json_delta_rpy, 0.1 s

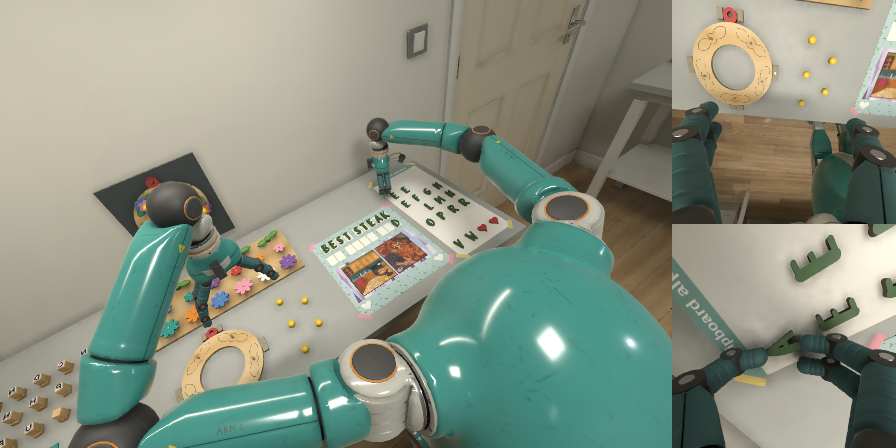R 664 -246 5, -1 0 -100, -87 50 1, 28, tips 0 -24 129, 12 22 131, -12 19 129. L 385 339 235, 0 -1 -100, 0 -100 1, 126, tips 0 75 145, 12 -74 147, -12 -74 147. Base. Camera -43 298 717, 66 -30 -69, -55 -82 -17

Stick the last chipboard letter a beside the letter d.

{"right": {"position": {"x": -7.7, "y": 5.9, "z": 4.5}, "grip": 0.10}}
